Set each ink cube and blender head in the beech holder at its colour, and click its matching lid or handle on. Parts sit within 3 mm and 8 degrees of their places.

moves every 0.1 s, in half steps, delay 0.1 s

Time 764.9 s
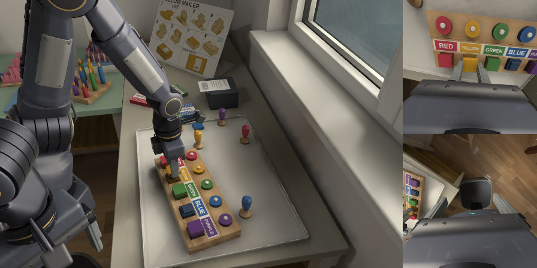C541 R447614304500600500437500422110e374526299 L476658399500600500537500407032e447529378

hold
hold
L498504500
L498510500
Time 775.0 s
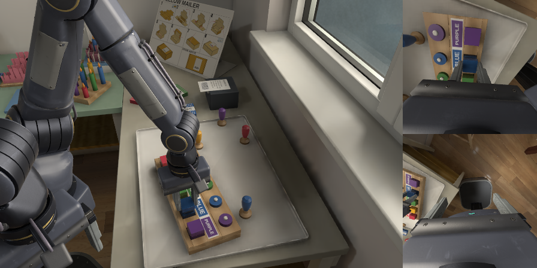C541 R447614304500600500437500422110e374526299 L487659371500600500407500463032e450531377

L500512500
L500512500
L498514500
L498514498
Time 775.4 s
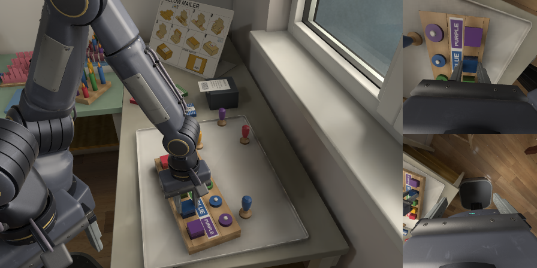C541 R447614304500600500437500422110e374526299 L487662371500600500407500464032e452533376

L496518501
L498522500
L498528500
hold
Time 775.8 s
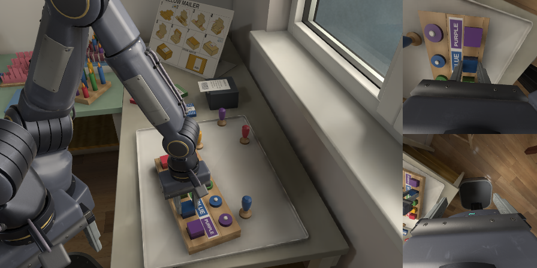C541 R446614304500600500437500422110e374525299 L487662371500600500407500464032e453533376

hold
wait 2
L498514500
L498502500500500500512
L498498500
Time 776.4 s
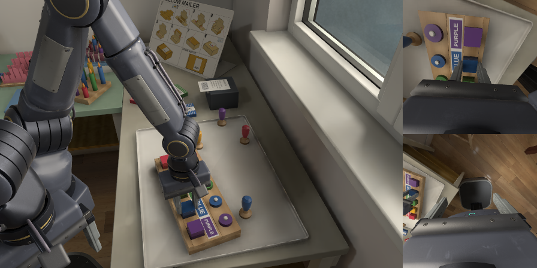C541 R446614304500600500437500422110e374526299 L487662371500600500407500464032e453533376

hold
hold
hold
hold
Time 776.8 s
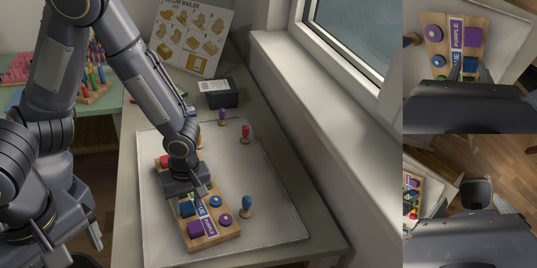C541 R447614304500600500437500422110e374526299 L487662371500600500407500464044e453533376

L498494500
L498476500
L504456499500498500500
L525442502500492500500
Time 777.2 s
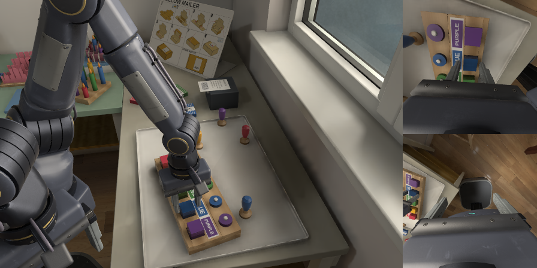C541 R447614304500600500437500422110e374526299 L487659371500600500407500464044e451532377

L551446504500486500492
L580462507500478500500
L597482509500474500500
L603496510502472500500e555536461
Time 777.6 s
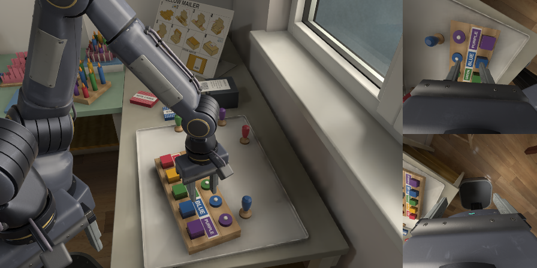C541 R447614304500600500437500422110e374526299 L500650372500600499412500453044e448530379

L601500510502472498500e557542463
L586504506500476498500e552542471
L570508507500480498500
L545514505500488500500
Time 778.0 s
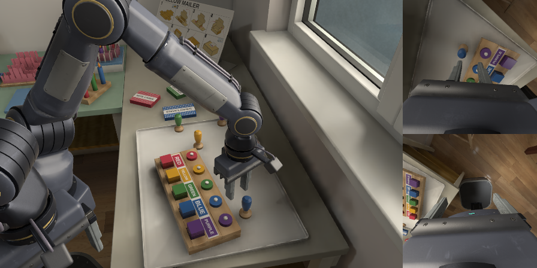C541 R447614304500600500437500422110e374526299 L520650374500600500422500437036e460538372

L523516502500494500500
L506512499
hold
L496498501500500498500
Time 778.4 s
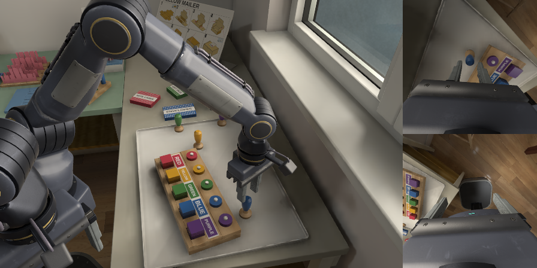C541 R447614304500600500437500422110e374526299 L525653374499600500425500434036e465543370

hold
L498498500
L498502498
L498522498
